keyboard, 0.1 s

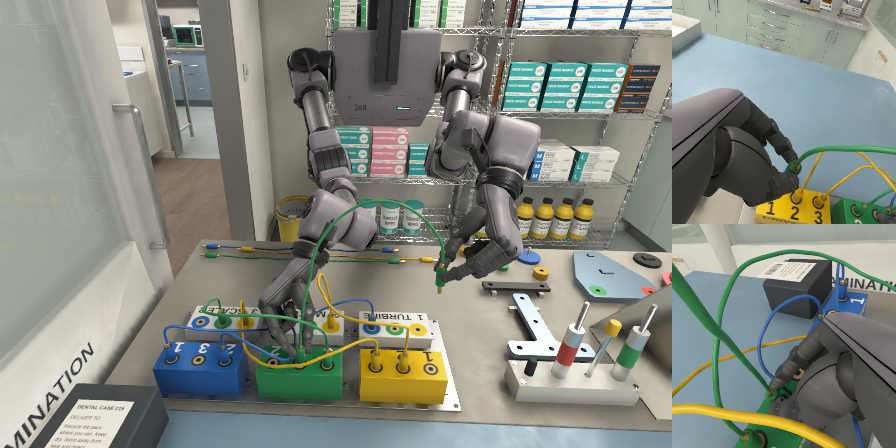R -58 449 423, 29 70 -65, -95 17 -25, 1, tips 12 33 124, 21 52 125, 5 45 63, -12 43 56, -28 40 51. L 158 316 440, -69 70 -16, -35 -13 93, 0, tips 13 -35 125, 21 -57 126, 5 -45 63, -12 -43 56, -28 -40 51. Base. Camera 537, 0 48 88, 100 -1 0

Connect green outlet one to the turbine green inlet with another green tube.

R> f1 x1 L> x1
